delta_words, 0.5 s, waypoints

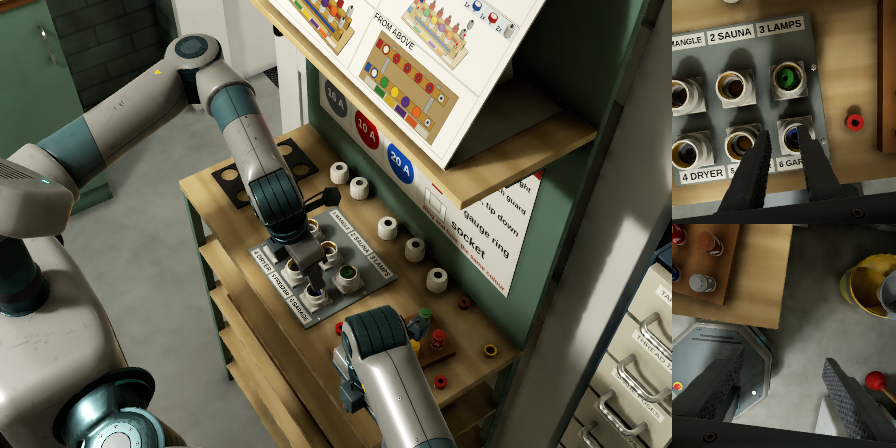R 43 1089 504, 0 100 0, 55 0 -84, 88. L -52 1138 822, 18 98 12, 54 0 -84, 30. Base. Camera 1202, -1 77 64, 100 1 0

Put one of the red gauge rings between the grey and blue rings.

R right 13 down 3 away 14 tipaway 0 close 61 L left 43 up 5 away 129 tipnear 3 tipleft 5 B500500500
